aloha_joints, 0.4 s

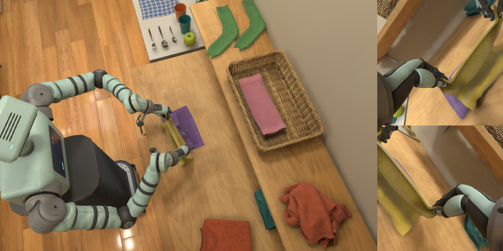R joints 45 20 -17 99 52 -99 47, 587 -105 941, 13 5 -99, 94 32 14, 0, tips 13 32 105, 18 40 105, 7 44 107. L joints 54 36 -41 108 57 -103 86, 554 100 946, 13 -2 -99, -99 9 -14, 0, tips 13 -37 105, 20 -46 107, 4 -43 106. Torso joints 248. Base. Camera 544 -453 2130, 8 37 -93, 96 -29 -4
[0.947, 0.632, -0.710, 1.888, 1.000, -1.801, 1.505, 0.00, 0.013, -0.037, 0.105, 0.020, -0.046, 0.107, 0.004, -0.043, 0.106, 0.793, 0.343, -0.305, 1.728, 0.916, -1.723, 0.826, 0.00, 0.013, 0.032, 0.105, 0.018, 0.040, 0.105, 0.007, 0.044, 0.107, 0.248, 0.000, 0.000, 0.000]

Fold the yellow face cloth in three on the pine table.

[0.910, 0.636, -0.722, 1.946, 0.967, -1.820, 1.540, 0.00, 0.016, -0.064, 0.092, 0.016, -0.027, 0.097, 0.004, -0.034, 0.100, 0.738, 0.353, -0.309, 1.794, 0.902, -1.721, 0.834, 0.00, 0.016, 0.061, 0.092, 0.015, 0.023, 0.096, 0.004, 0.033, 0.100, 0.248, 0.000, 0.000, 0.000]
